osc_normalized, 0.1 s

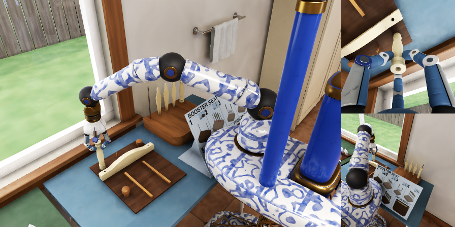R 574 372 141, 10 -1 -100, 89 46 8, 20, tips 0 -18 146, 16 8 146, -16 9 146. Base. Camera -248 779 867, 58 -60 -55, -73 -68 -3

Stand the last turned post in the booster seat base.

[0.001, 0.001, 0.072, 0.000, 0.000, 0.000, 0.92, 0.000, 0.000, 0.000, 0.000, 0.000, 0.000, 0.000, 0.000, 0.000, 0.000, 0.000, 0.000]
